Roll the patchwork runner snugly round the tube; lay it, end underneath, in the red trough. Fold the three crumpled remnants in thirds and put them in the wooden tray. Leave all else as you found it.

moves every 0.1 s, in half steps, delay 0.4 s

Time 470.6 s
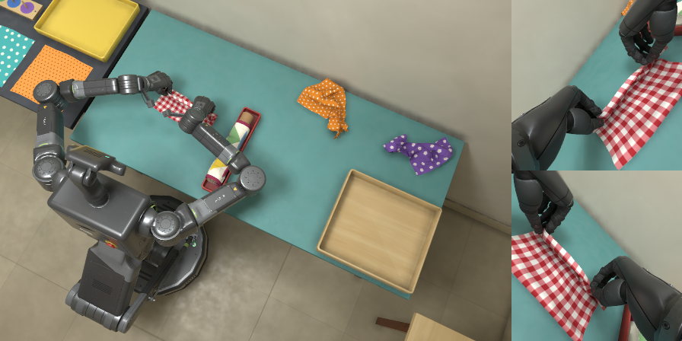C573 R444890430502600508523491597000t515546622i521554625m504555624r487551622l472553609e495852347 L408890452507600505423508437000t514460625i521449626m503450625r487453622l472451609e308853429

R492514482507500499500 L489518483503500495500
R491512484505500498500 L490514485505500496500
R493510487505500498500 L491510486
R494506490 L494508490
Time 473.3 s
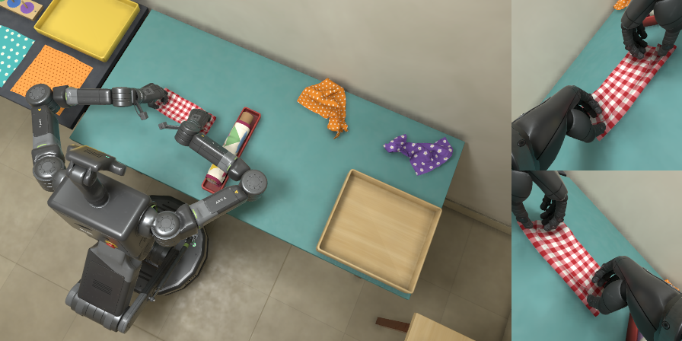C573 R440897419501600504522496597027t515526624i521568626m504568625r487568622l472570609e496855344 L400897443503600503422505437019t515470624i521436625m504436625r487436622l472434609e300856427

hold
L499498497
hold
R500500496500504500500t500501500i500499500m500499500r500499500 L497498496500498500500t500499500m500501500r500501500l500501500
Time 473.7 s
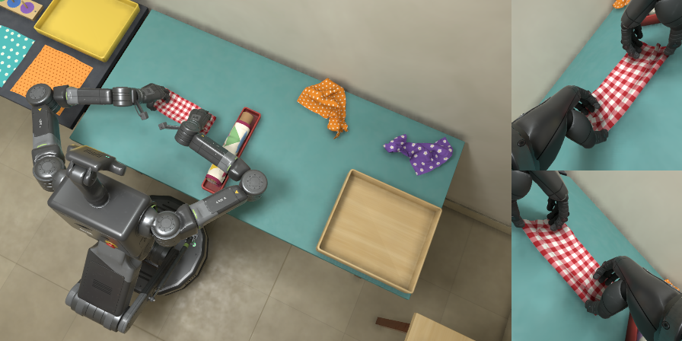C573 R440897419501600504522496598046t515517624i521577626m504577625r487578622l472579609e496855343 L400897443503600503422504437045t515483624i521423625m504423625r487422622l472420610e300856427

R500500491503508499500 L498500495502492496500
R500502487507514499500t500503500i500498500r500498500l500499500 L496502491504486493500t500498500r500502500l500502500
R501502485510518498500t500508499i500496499m500498499 L495504488506482492500t500494500i500502500m500501500
R501506485508518498500t500502500i500498500m500499500r500498500l500498500 L496504491506484492500t500499500i500499500m500500501r500502500
R503508490t500499500i500501500m500499500 L497506496t500496500i500502500m500502500
R502510496i500501500m500499500 L498508499t500501500
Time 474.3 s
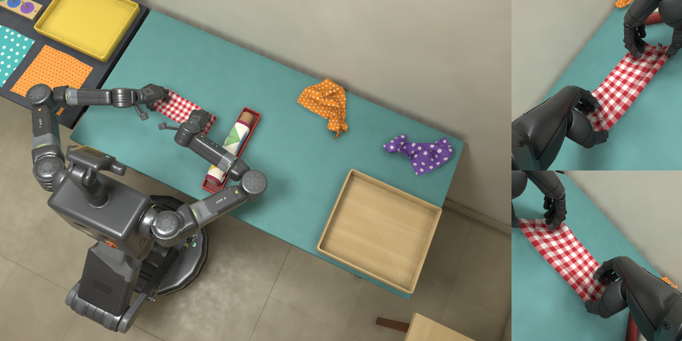C573 R440897418501600505525495597044t515517624i521576626m504577625r487577622l472579609e496855344 L399897442504600503425505435045t515483624i521423625m504423625r487423622l472421610e300856427

R503508499m500499500 L500508500t500497499i500501500l500501500
R503508499 L500506500t500502500i500501500
L498502499
R501502498 L498500499
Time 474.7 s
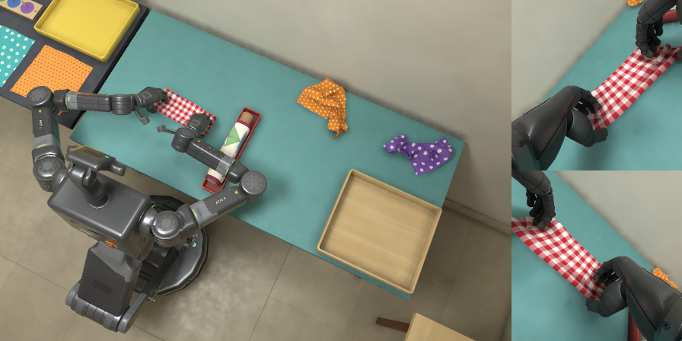C573 R440898416503600509534490593040t515520624i521575625m504575625r487575622l472577609e496857343 L399899441508599507431510429040t515479624i521424625m504425625r487425622l472422610e299859426

R499500497
hold
hold
hold
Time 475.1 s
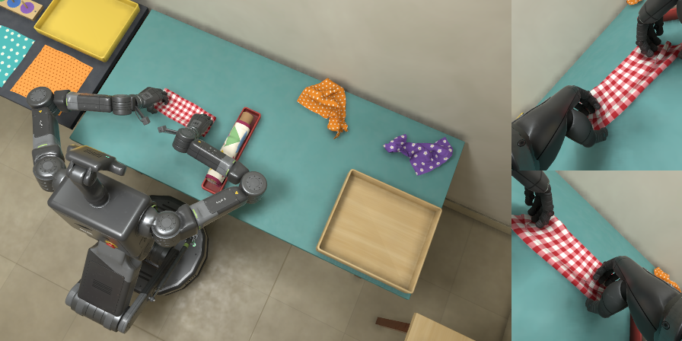C573 R441900416503600509534490593041t515519624i521574625m504574625r487575622l472577609e496858343 L399900441508599507431510429040t515481624i521426625m504425625r487425622l472423610e299860426

L499500497
R501500498
R501502498 L501502498
R500502500 L501502498
R498502499 L501502498
hold
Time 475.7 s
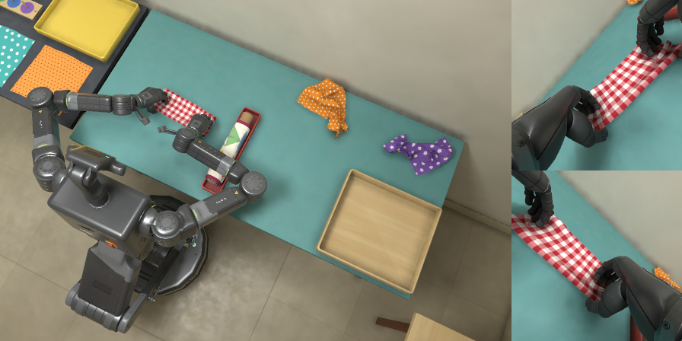C573 R441900416503600509534490594041t515519624i521574625m504574625r487575622l472577609e496858343 L399900441508599507431510429040t515481624i521426625m504425625r487425622l472423610e299860426

L500504500
Lt501499500
L498502499
hold
hold
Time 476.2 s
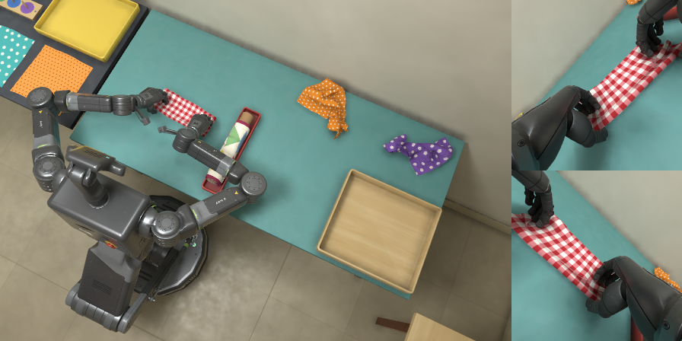C573 R441901416503600509534491594041t514519624i521574625m504574625r487575622l472577609e496859343 L399901441507599507431510429041t515481624i521426625m504425625r487425622l472423610e299860426

hold
Rt501500501 L501502498500500500500t500499501
R501502498500500500500 L501502498499500502500
R501502498497500501500
Rt502500500 L500502500498500504500
R498502499497500501500t501500500
R498502499497500501500 L501502498496500503500
R500500500t500502500r500497500l500497500 Lt500497499i500499500r500503500l500503500
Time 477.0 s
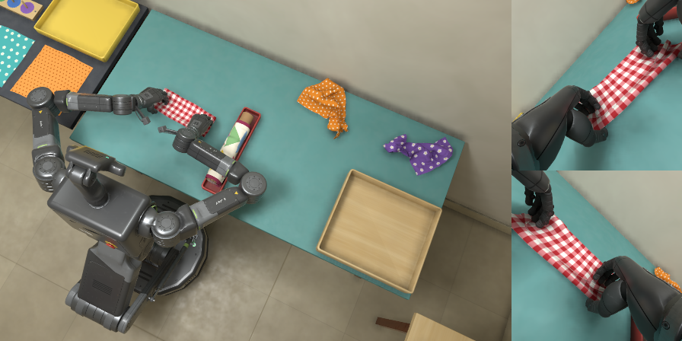C573 R441901416503600509534491594040t515519625i521574625m504574625r487575622l472577609e496859343 L399901441507600506431509429040t515481625i521426625m504425625r487425622l472423610e299860426

R500500500t500506499i500498500m500499500 Lt500493499i500502500m500501500r500506500l500505500
R499500502t501511498i500495500m500497500r500495500l500495500 L502500501t501488498i500504500m500503500l500505500
R501500503t501515497i500493499m500496499 Lt501485497i500507499m500504499
R501498503500500500500t501509498r500496500l500496500 L502498501t501491498r500502500l500502500
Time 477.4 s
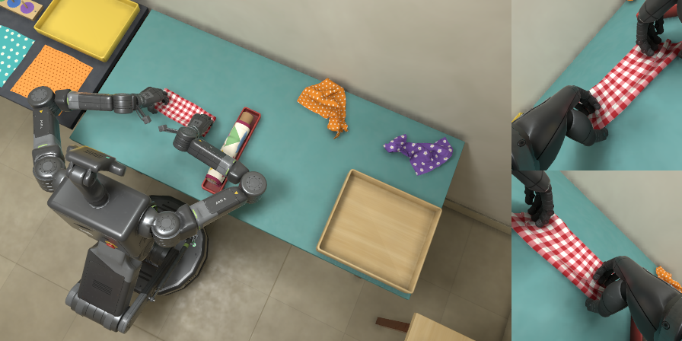C573 R441901416502600506534493594040t515520625i521574625m504574625r487575622l472577609e496858343 L399901441505600504430507428040t515481625i521426625m504425625r487425622l472423610e300859426

R500498500t500508498i500495499m500496499r500496500l500496500 L503498499t501492498i500506499m500504499r500503500l500503500
R500498500t500506499i500496500m500496500r500496500l500496500 L503500499t500495499m500504500
Rt499493503i500502501m500500501 L502502501t500495499i500503500r500503500l501503500
R501498503t499495503i500499501m500497501r500496500l500496500 L502502501t500496499i500503500m500503500r500503500l501503500
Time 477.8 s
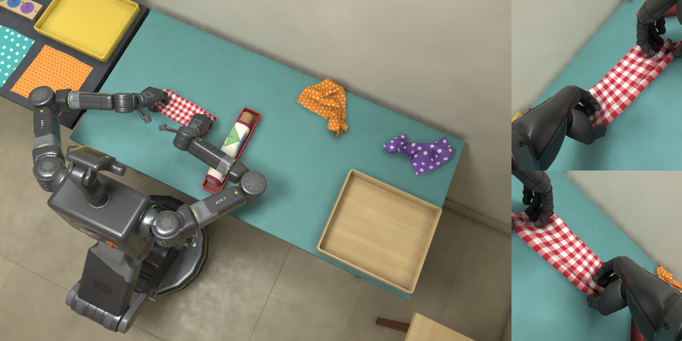C573 R441901417502600506534494594026t516530623i521570625m504572625r487570622l472572609e495858343 L399901442505600504430506428025t516469623i521430625m504428625r487430622l472428610e300859426

R501500503i500498501m500496501 L502502501m500503500r500503500l500503500
Rt500502500r500495500l500495500 L502504501t500497500i500503500m500503500r500503500l500503500
R500502500t500503500i500495500m500495500
R501502503t500504500i500495500m500494500r500495500l501495500 L500504500t500498500i500502500m500502500r500502500l500502500
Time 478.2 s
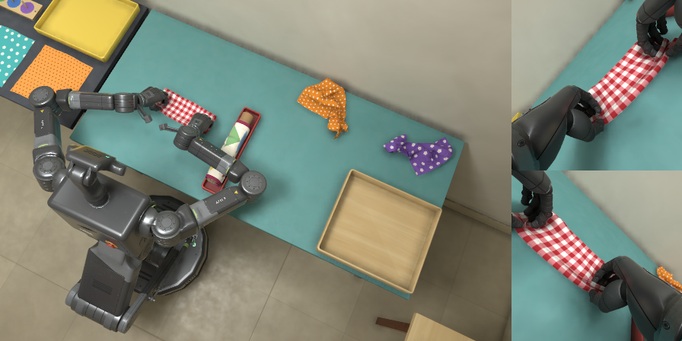C573 R441901417502600506534494594016t516536622i521566625m504568625r487566622l472568609e495858343 L400901442505600504430506428012t516462621i521435624m504433624r487434622l472431610e301860426

Ri500495500m500494500 L500504500t500497500i500502500m500503500r500502500l500502500
R503502504t500504500i500495500m500494500r500494500l500495500 L502504501i500502500r500502500l500502500
Rt500505500i500494500m500494500r500494500l500495500 L502504501t500498499i500503499m500502500r500502500l500502500
Rt500506500i500494500m500494500r500494500l500495500 Lt500498499m500502500r500503500l500503500
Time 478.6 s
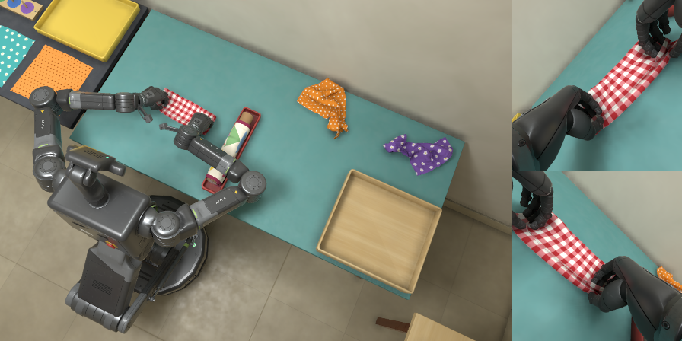C573 R441901418502600506534494594016t515532624i521563626m504564626r487561622l472563609e495858343 L400902443505600504430507429005t516458621i521439624m504436624r487437622l472435610e301860426

Rt500506500i500494500m500494500r500494500l500495500 Li500502500
Rt500507499i500494499m500494499r500495500l500495500
Rt500509499i500493498m500493499l500495500
Rt500508498i500496499m500497498 Lt500497500i500502500m500501501
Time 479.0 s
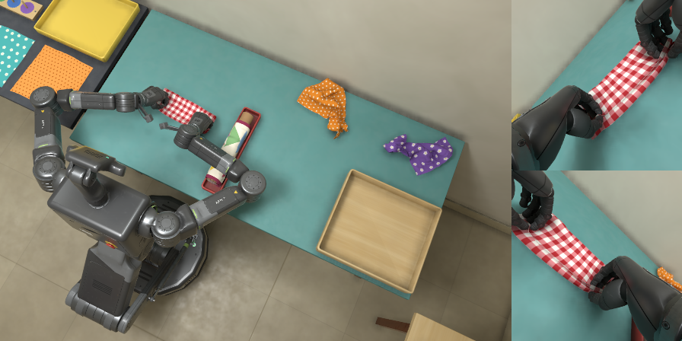C573 R441901418502600506534494594007t515534625i521556626m504556626r487554622l472557609e495858344 L401902443505600504430507429001t517456621i521441623m504439624r487440622l472438610e302860426

R501502498t501514496i499493498m501495498 Lm500501500
Rt501520493i499489496m501493496 Lt500497499m500502500r500501500l500501500
Rt502521493 Lt500496499i500503499m500502500r500502500l500502500
Ri498489496
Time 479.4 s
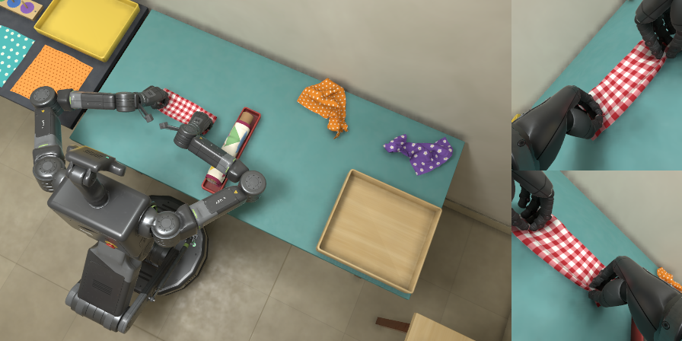C573 R441901419502600506534494594001t515536626i521551626m504552627r487548622l472551609e495858344 L401902443505600504430507429000t516456621i521442624m504440624r487442622l472440610e302860426

R501502498
Lt500496498i500504499m500502500r500501500
Ll500501500
hold
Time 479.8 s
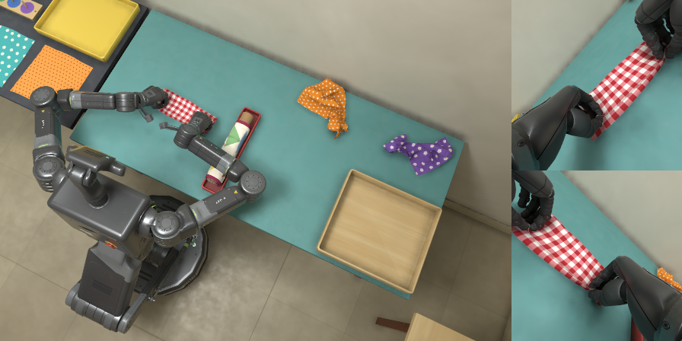C573 R441901419502600506534494594000t516537626i522551626m504551626r487547622l472549609e495858344 L401902443505600504430507429000t516455621i521442624m504441624r487443622l472441610e302860426

hold
R501500498 L497500496
R501498498 L497498496
R501492498 L499494497t499500500i500501500m500499500r500498500l500498500
R501486498503500499500 L499488497503500499500t499508502i500498501m500497501r500495500l500495500
R501478498506500497500 L499482493505500496500t499518503i500490501m500490501r500492499l501491500
R501472498509500496500 L498480487507500495500t500512503i500496501m500496501r500495500l500494500
R500470500511500497500 L499482486507502495500t500511501i500493500m500494500r500492500l500492500
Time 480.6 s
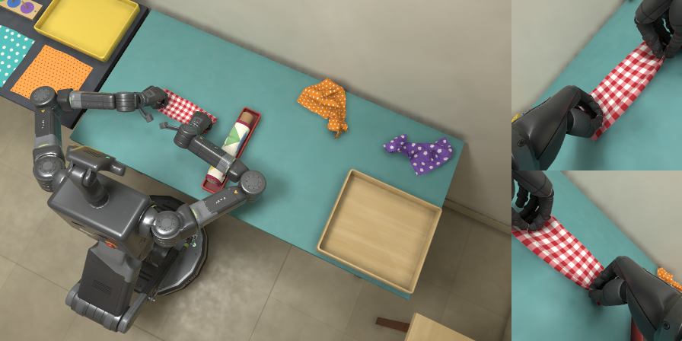C573 R441901419502600506534494594000t515537626i520551626m504551626r487547622l472549609e495858344 L401901443505600504430506429000t516455621i521443624m504442624r487444622l472443610e302860426

R500472500511500497500 L499486486507502495500t500504500i500498500m500499500r500496500l500497500
R501474503509500496500 L498496487508502493500t500508500i500493500m500493500r500492500l500492500
R498476504509500496500 L497504485506502492500t500502500i500498500m500498500r500498500l500498500
R498480504508500498500 L498508483506502494500t500506500i500494500m500494500r500494500l500494500
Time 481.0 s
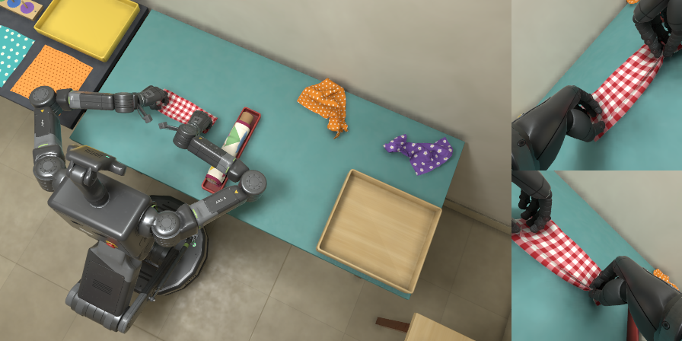C573 R442897419504600509534490594000t515537626i520551626m504551626r487547622l472549609e495857344 L401899442507600507431510429018t515469624i521436625m504435625r487438621l473435610e301860426

R498482504505500498500 L499508486505502496500
R499486502505500498500 L499508488504502497500
R499488502 L499504493
L498502495501500498500
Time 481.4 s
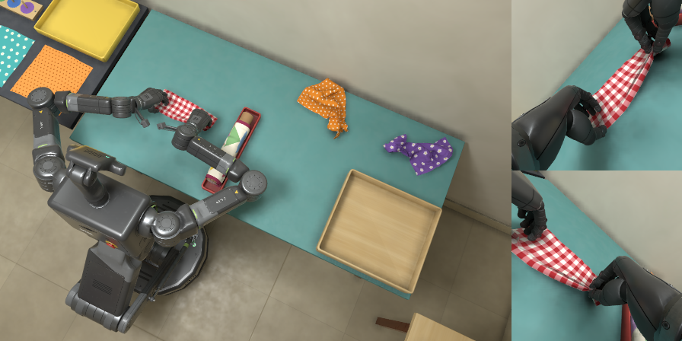C573 R442892420506599516534483593000t515537626i520551626m504551626r487547622l472549609e496856344 L400898440511599512430516430029t515475624i521431625m504431625r487430622l472428610e299861425

L499500497
hold
hold
R498494499 L502498496500502500500
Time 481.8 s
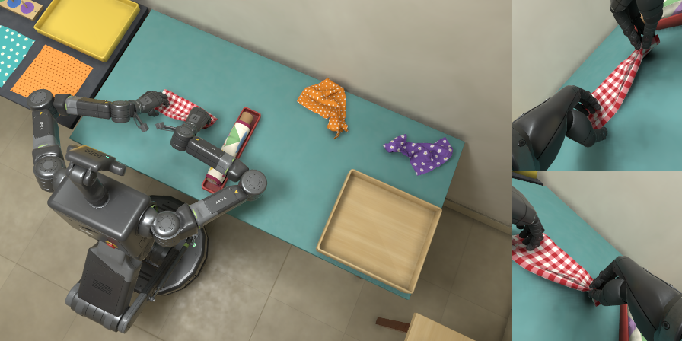C573 R442890421507598519533479592000t515537626i520551626m504551626r487547622l472549609e496855344 L400900438514598514430520432037t515479624i521427625m504427625r487426622l472424610e298862424

R497490501 L505498496501504498500
R497484501503498499500 L508496493501506498500t500501500
R495482502e501486503 L511496492501506498500m500499500
R495480502503496499500 L514496491503508499500
R494480503 L511498492503508499500
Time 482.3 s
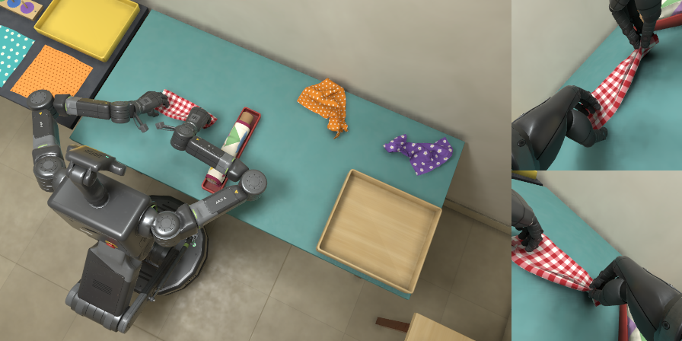C573 R442889421507598519533479592000t515537626i520551626m504551626r487547622l472549609e496855344 L400900438514598514430520432037t515479624i521427625m504427625r487426622l472424610e297863424

R495480504501498498500 L511498492501508498500
R495478504503498499500 L511498492501506498500i500499500r500499500l500499499
R494480503503496499500 L514496491501508498500
R495480502 L512496490501508498500l500499500
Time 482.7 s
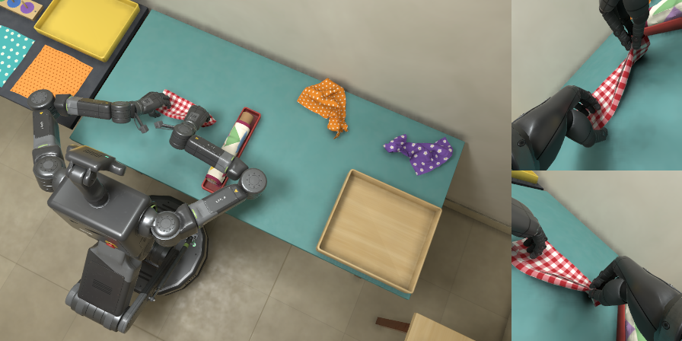C573 R441886422507598521532478592000t515537626i520551626m504551626r487547622l472549609e496853345 L403899437516598514427521435038t515480624i521427625m504426625r487426622l472424610e298863424

R495480502 L511496492502506496500
R496482503503498499500 L508498493501506498500
R496486503 L507498495501504498500
R497490501 L505496496
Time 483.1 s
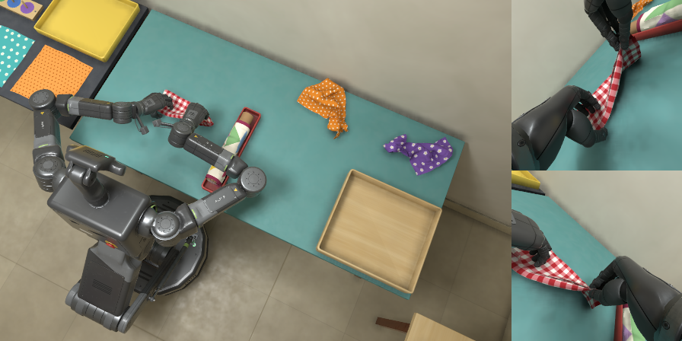C573 R440882423507597522530477592000t515537626i520551626m504551626r487547622l472549609e495851346 L405900435517597514424523439039t515480624i521426625m504426625r487425622l472424609e299863425

L502498496500502500500
hold
L500498500
hold
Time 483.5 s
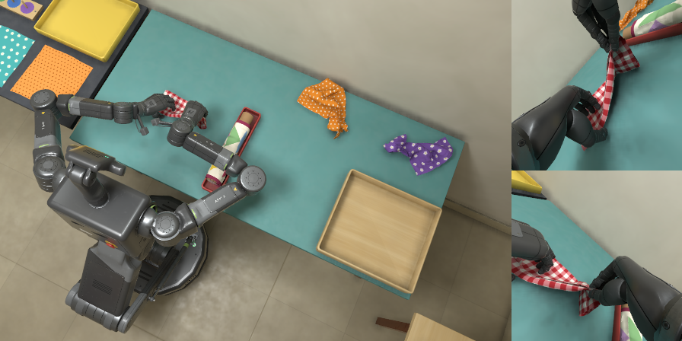C573 R439879424507597523529476593000t515537626i520551626m504551626r487547622l472549609e495850347 L407899434519597514422524443039t515480624i521426625m504426625r487425622l472423609e300863425

hold
hold
hold
L503496495505498496500t500501500i500499500m500499500r500499500l500499500
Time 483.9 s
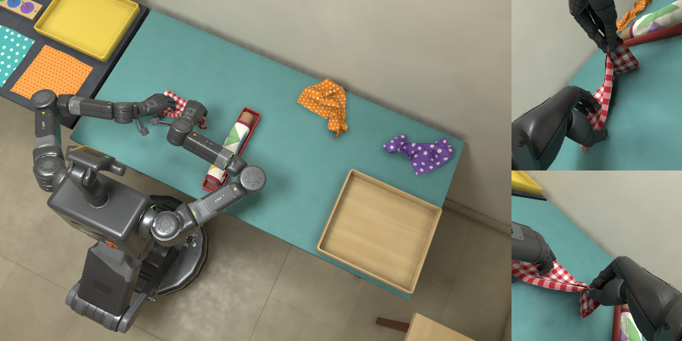C573 R439879424507597523529475593000t515537626i520551626m504551626r487547622l472549609e495850347 L407899434519597514421524443039t515480624i521426625m504426625r487425622l472423609e300863425

L508494493506496492500t500502500i500498500m500498500r500498500l500498500
L515494490508494489500
L517492489510492485500t500503500i500498500m500498500r500498500l500498500e513520498
L520494488513492484500
L521492491513492484500
L518494501508492489500
